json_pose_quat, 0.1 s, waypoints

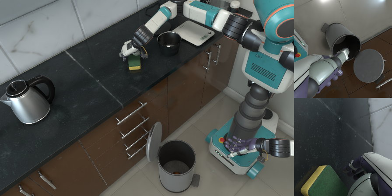R 383 -576 915, -39 -24 -89, 73 -66 -14, 91, tips 15 -6 122, 21 100 120, 4 101 123, -12 101 120, -28 99 100. L 341 52 760, 25 -97 3, -1 3 100, 0, tips 64 -96 80, 23 -88 109, 5 -93 116, -14 -87 111, -33 -77 96. Camera 922 263 1760, -37 -52 -77, -75 65 -8
{"right": {"position": [0.383, -0.576, 0.915], "rotation": [0.027, 0.882, 0.409, -0.235], "gripper": 0.091, "thumb": [0.015, -0.006, 0.122], "index": [0.021, 0.100, 0.120], "middle": [0.004, 0.101, 0.123], "ring": [-0.012, 0.101, 0.120], "little": [-0.028, 0.099, 0.100]}, "left": {"position": [0.341, 0.052, 0.760], "rotation": [0.713, 0.690, 0.087, 0.091], "gripper": 0.000, "thumb": [0.064, -0.096, 0.080], "index": [0.023, -0.088, 0.109], "middle": [0.005, -0.093, 0.116], "ring": [-0.014, -0.087, 0.111], "little": [-0.033, -0.077, 0.096]}}

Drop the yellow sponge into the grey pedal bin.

{"right": {"position": [0.381, -0.579, 0.888], "rotation": [0.027, 0.882, 0.410, -0.233], "gripper": 0.092, "index": [0.021, 0.101, 0.120], "middle": [0.004, 0.102, 0.123], "ring": [-0.012, 0.102, 0.120]}, "left": {"position": [0.340, 0.053, 0.760], "rotation": [0.715, 0.688, 0.084, 0.092], "thumb": [0.065, -0.095, 0.080], "middle": [0.004, -0.093, 0.116], "ring": [-0.014, -0.088, 0.111]}}
